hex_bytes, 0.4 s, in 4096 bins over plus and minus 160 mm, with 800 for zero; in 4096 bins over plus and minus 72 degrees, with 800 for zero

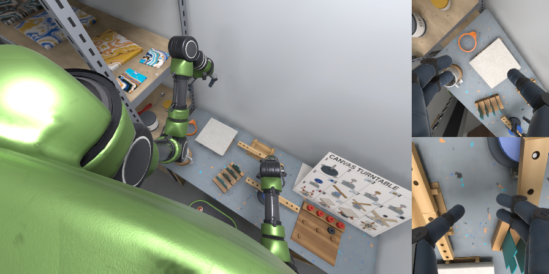R 305 880 247, 3 100 0, -55 2 -84, 42, tips 0 -30 145, 12 29 147, -12 29 147. L -23 568 556, -9 98 19, 97 4 22, 74, tips 0 46 145, 12 -45 147, -12 -45 147. Base. Camera 979, 0 89 46, 100 0 0

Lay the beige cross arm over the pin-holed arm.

5654B88B37EB7EF7F3AAF8008008008008008008008008008047FC80280080080069F800800800800800800800800800800800800
